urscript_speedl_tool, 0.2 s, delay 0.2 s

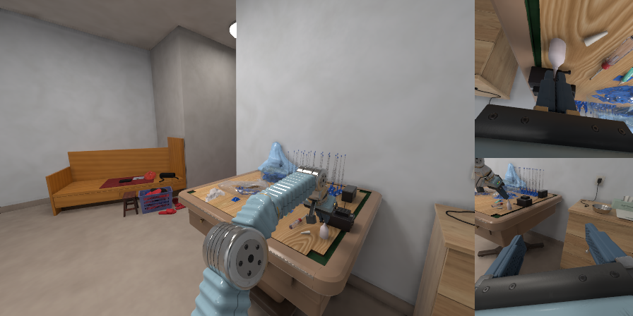R 425 251 -33, 33 7 94, 92 -26 -30, 94. L 320 333 586, 45 81 39, -66 0 75, 6. Camera 420, 0 18 98, 100 0 0

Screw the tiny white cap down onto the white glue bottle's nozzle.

speedl(in_tool([0.000, 0.000, 0.000, 0.00, 0.00, 0.00]), a=5) # right
rq_move(0) # right
speedl(in_tool([0.003, -0.002, 0.011, 0.00, 0.00, 0.00]), a=5) # left
rq_move(236) # left
